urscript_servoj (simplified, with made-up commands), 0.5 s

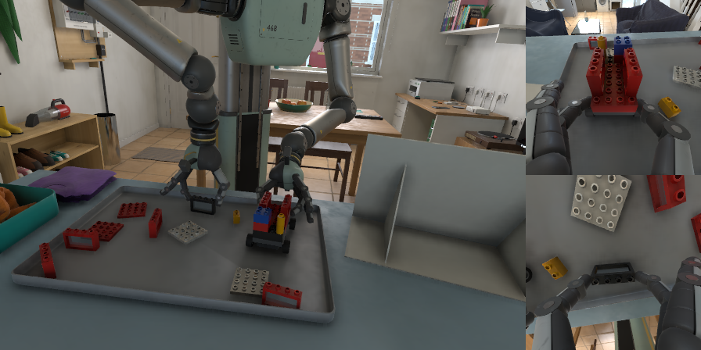R joints 81 73 -122 124 -57 -24 -89, 313 -359 45, -1 -1 -100, -73 -68 2, 64, tips 0 -42 145, 23 98 133, 0 39 147, -23 102 129. L joints 16 9 -76 88 19 -27 107, 453 -221 48, 63 -65 -43, -74 -67 -7, 58, tips 0 40 145, 23 -77 145, 0 -36 146, -23 -78 145. Torso joints 787. Base. Camera 984 -638 410, -76 52 -38, 54 84 6
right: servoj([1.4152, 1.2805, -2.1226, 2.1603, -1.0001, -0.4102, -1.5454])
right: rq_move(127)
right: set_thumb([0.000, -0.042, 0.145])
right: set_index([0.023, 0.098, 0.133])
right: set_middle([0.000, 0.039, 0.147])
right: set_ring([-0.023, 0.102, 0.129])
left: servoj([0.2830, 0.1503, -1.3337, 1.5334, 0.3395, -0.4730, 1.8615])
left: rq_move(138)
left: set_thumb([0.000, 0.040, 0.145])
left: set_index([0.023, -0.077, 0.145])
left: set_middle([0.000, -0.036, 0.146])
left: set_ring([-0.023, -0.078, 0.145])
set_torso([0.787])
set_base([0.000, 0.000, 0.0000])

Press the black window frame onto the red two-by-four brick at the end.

right: servoj([1.4165, 1.2812, -2.1220, 2.1618, -1.0021, -0.4096, -1.5443])
right: rq_move(170)
right: set_thumb([0.000, -0.009, 0.136])
right: set_index([0.023, 0.095, 0.136])
right: set_middle([0.000, -0.008, 0.129])
right: set_ring([-0.023, 0.096, 0.134])
left: servoj([0.2845, 0.1502, -1.3356, 1.5316, 0.3381, -0.4738, 1.8583])
left: rq_move(168)
left: set_thumb([0.000, 0.022, 0.142])
left: set_index([0.023, -0.078, 0.145])
left: set_middle([0.000, -0.009, 0.139])
